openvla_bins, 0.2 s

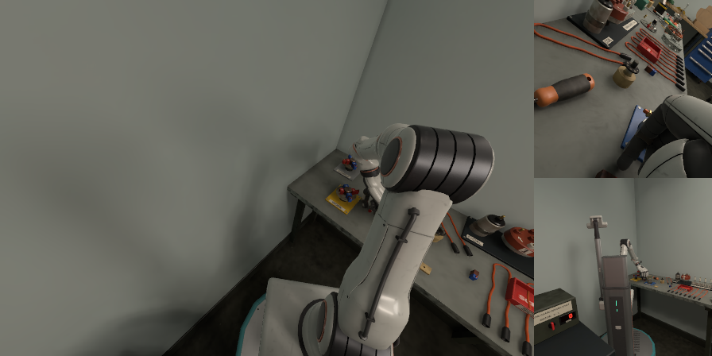R 462 135 779, 0 69 72, 68 53 -50, 20, tips 21 38 176, 21 96 178, 9 62 105, -14 57 93, -30 55 84. Base. Camera 1484, 0 -68 -73

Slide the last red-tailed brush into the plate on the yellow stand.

127 128 128 128 128 128 27 128 129 128 128 126 127 128 128 128 128 128 128 128 128 128 128 128 128
